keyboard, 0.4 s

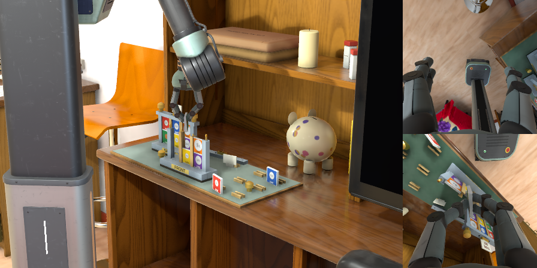R -47 541 1970, -3 100 3, -100 -3 6, 0, tips 0 -8 144, 12 9 146, -12 9 146. L -498 457 2286, 0 100 0, 100 0 -7, 126, tips 0 75 145, 12 -74 147, -12 -74 147. Base. Camera 741, 0 29 96, 100 0 0

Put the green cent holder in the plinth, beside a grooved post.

R> a28 r8 w54 i2 e15 l4 x1 L> a1
